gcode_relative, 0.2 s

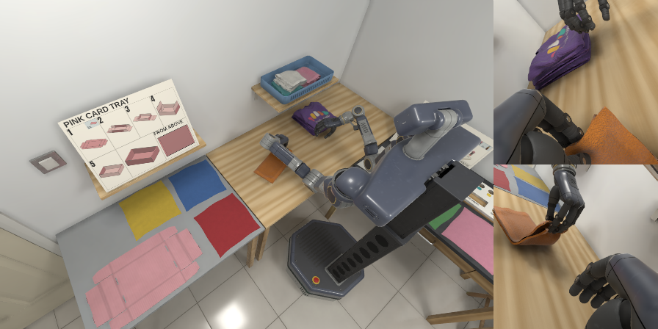R 499 -210 110, 10 34 -93, 53 78 34, 46, tips 15 16 124, 21 77 125, 4 77 125, -13 78 122, -28 80 109. L 561 41 87, 2 -17 -99, -26 95 -17, 1, tips 15 -36 125, 21 -52 126, 5 -52 127, -13 -47 122, -28 -49 110. Base. Camera -64 766 1225, 47 -35 -81, -57 -82 2

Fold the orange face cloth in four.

T1 G91 G1 X0.0 Y0.0 Z0.0 A0.0 B0.0 C0.0 S46.5
T2 G91 G1 X-4.7 Y14.7 Z11.2 A-2.7 B-0.5 C0.0 S0.0
